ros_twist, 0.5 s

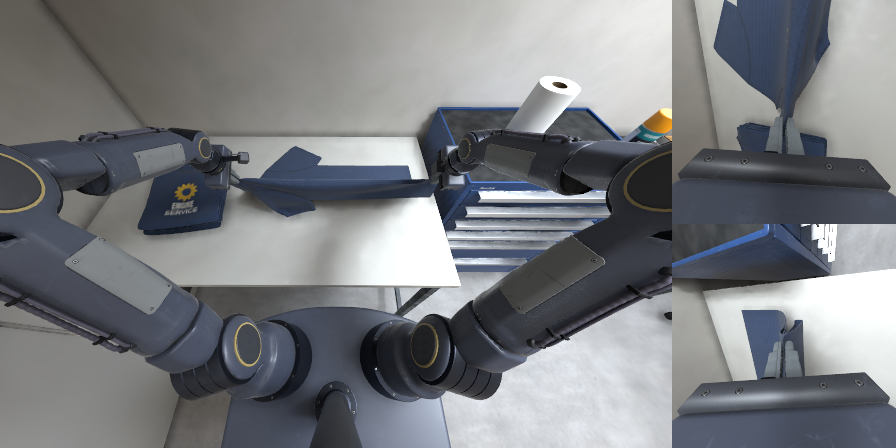R 540 -310 1019, 44 1 -90, -90 0 -44, 4. L 540 317 1021, 44 0 -90, -90 1 -44, 4. Base. Head 0 57. Camera 43 0 1536, 54 0 -84, 0 -100 0

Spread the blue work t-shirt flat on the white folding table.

right_twist: {linear: {x: -0.085, y: 0.000, z: -0.070}, angular: {x: 0.00, y: -0.07, z: -0.01}}
right_gripper: {position: 0.000}
left_twist: {linear: {x: -0.085, y: 0.001, z: -0.070}, angular: {x: 0.00, y: -0.08, z: 0.00}}
left_gripper: {position: 0.000}
cmd_vel: {linear: {x: 0.000, y: 0.000}, angular: {z: 0.000}}
head: {pan: 0.00, tilt: 0.00}
